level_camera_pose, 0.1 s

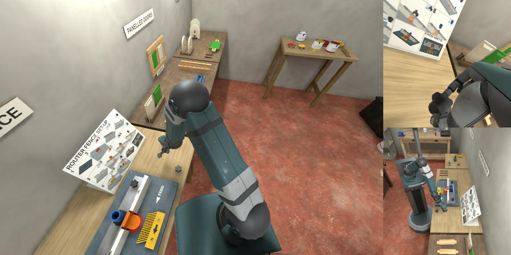R -160 787 466, -1 100 -1, -58 0 82, 23, tips 15 20 124, 15 73 125, 6 44 63. Base. Camera 925, 0 78 63, 100 0 0
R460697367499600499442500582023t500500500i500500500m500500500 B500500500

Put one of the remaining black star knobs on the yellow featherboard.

R462696363499600499442501581008t501511498i501491498
